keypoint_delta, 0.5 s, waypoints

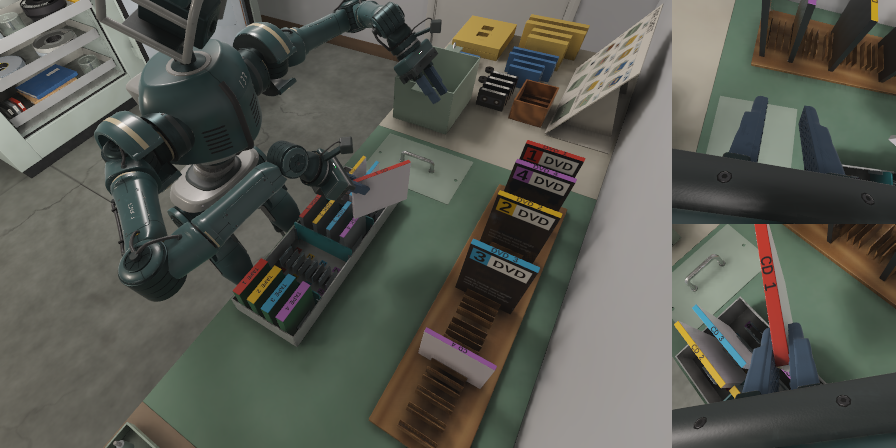R 11 649 596, 65 71 28, 39 0 -92, 10. L 212 599 848, 58 70 -41, -57 0 -82, 30. Base. Camera 892, -6 79 61, 100 7 0

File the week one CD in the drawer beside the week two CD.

R468479561463499537467499563 B500500500
